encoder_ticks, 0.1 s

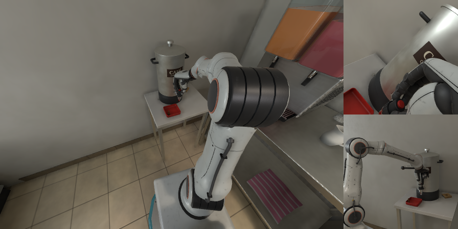R joints 21 7 107 34 41 -83, 658 -115 190, 15 -3 -99, 94 33 13, 20, tips 20 46 176, 34 87 179, 8 88 178, -14 60 80, -31 59 73. Torso joints 406. Base. Camera 17 134 692, 64 -19 -74, -28 -96 0
2289,2126,3266,2434,2516,1109,20,20,46,176,34,87,179,8,88,178,-14,60,80,-31,59,73,406,0,0,2048

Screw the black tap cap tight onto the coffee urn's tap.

2260,2093,3310,2382,2396,1363,5,24,64,171,32,77,176,8,79,175,-15,60,80,-30,59,72,406,0,0,2048
